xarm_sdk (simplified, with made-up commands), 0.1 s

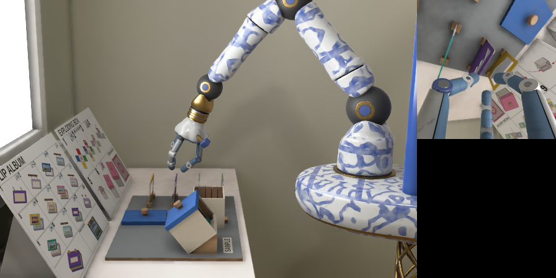R 590 14 127, 38 7 -92, 87 32 38, 29, tips 0 -23 147, 20 11 146, -20 11 147. Base. Camera -2 1423 528, 32 -92 -21, -94 -33 1
arm.set_servo_cartesian([589.8, 13.6, 126.9, 157.6, 3.7, 108.7])
arm.set_gripper_position(175)
arm.move_thumb(0.0, -22.6, 147.0)
arm.move_index(19.5, 11.1, 146.3)
arm.move_middle(-19.7, 11.5, 146.8)
base.move(0.0, 0.0, 0.0)

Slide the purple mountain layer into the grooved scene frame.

arm.set_servo_cartesian([596.1, 13.9, 120.6, 157.5, 2.8, 108.8])
arm.move_thumb(0.0, -22.5, 147.0)
arm.move_index(19.3, 11.6, 146.5)
arm.move_middle(-19.6, 11.6, 146.7)
base.move(-0.1, 0.0, 0.0)
